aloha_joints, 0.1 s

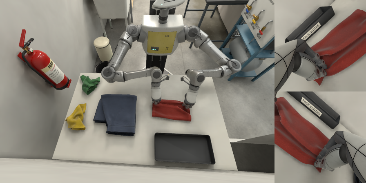R joints 67 38 -69 127 38 -98 92, 575 -21 20, 3 0 -100, 100 6 3, 0, tips 17 42 136, 18 57 136, 7 47 73, -11 44 65. L joints 49 59 -50 133 41 -84 67, 590 187 20, 3 -1 -100, -99 17 -3, 0, tips 17 -40 135, 27 -55 136, 7 -56 136, -11 -51 131. Torso joints 549. Base. Camera 991 -107 919, -48 -7 -87, -6 100 -4
[0.847, 1.025, -0.871, 2.315, 0.721, -1.466, 1.162, 0.00, 0.017, -0.040, 0.135, 0.027, -0.055, 0.136, 0.007, -0.056, 0.136, -0.011, -0.051, 0.131, 1.177, 0.666, -1.203, 2.223, 0.664, -1.716, 1.601, 0.00, 0.017, 0.042, 0.136, 0.018, 0.057, 0.136, 0.007, 0.047, 0.073, -0.011, 0.044, 0.065, 0.549, 0.000, 0.000, 0.000]

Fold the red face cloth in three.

[0.864, 1.031, -0.858, 2.326, 0.748, -1.483, 1.165, 0.00, 0.020, -0.068, 0.124, 0.021, -0.039, 0.129, 0.006, -0.048, 0.132, -0.011, -0.051, 0.131, 1.191, 0.668, -1.185, 2.233, 0.688, -1.732, 1.600, 0.00, 0.020, 0.070, 0.124, 0.022, 0.031, 0.125, 0.007, 0.047, 0.070, -0.011, 0.045, 0.062, 0.549, 0.000, 0.000, 0.000]
